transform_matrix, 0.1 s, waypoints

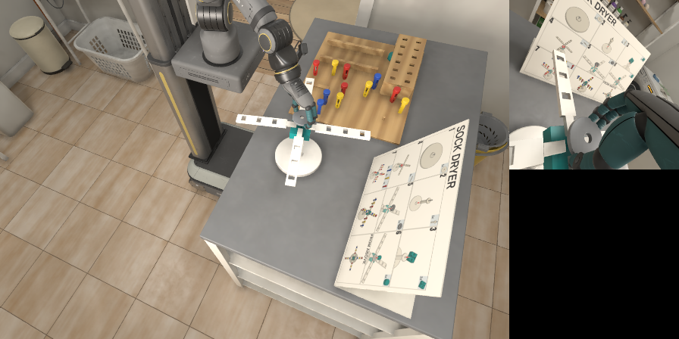R 454 -265 1057, 0 0 -100, 82 -57 0, 44, tips 13 11 104, 18 67 105, 3 68 106. Base. Camera 595 -787 1717, -26 43 -87, 91 40 -7
matrix: 0.565 0.825 0.004 0.454 0.825 -0.565 0.001 -0.265 0.003 0.003 -1.000 1.057; gripper: 0.044; thumb: 0.013 0.011 0.104; index: 0.018 0.067 0.105; middle: 0.003 0.068 0.106
base: 0.000 0.000 0.000

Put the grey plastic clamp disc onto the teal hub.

matrix: 0.573 0.819 0.006 0.454 0.819 -0.573 -0.004 -0.266 0.000 0.007 -1.000 1.054; gripper: 0.029; thumb: 0.014 0.023 0.103; index: 0.018 0.059 0.104; middle: 0.003 0.063 0.105
base: 0.000 -0.001 0.000
